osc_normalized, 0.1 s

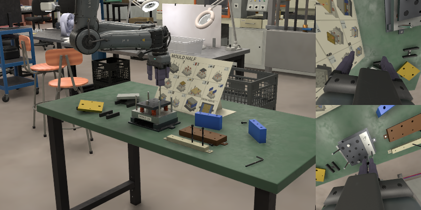R 282 -68 203, 1 0 -100, 49 -87 1, 8. L 300 199 170, 0 0 -100, -94 -34 1, 80. Base. Camera 116 -1790 622, 9 95 -29, 100 -9 -2

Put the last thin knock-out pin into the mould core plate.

[-0.076, 0.086, 0.030, 0.011, 0.001, 0.082, 1.00, 0.000, 0.000, 0.000, 0.000, 0.000, 0.000, -0.71, 0.000, 0.000, 0.000]
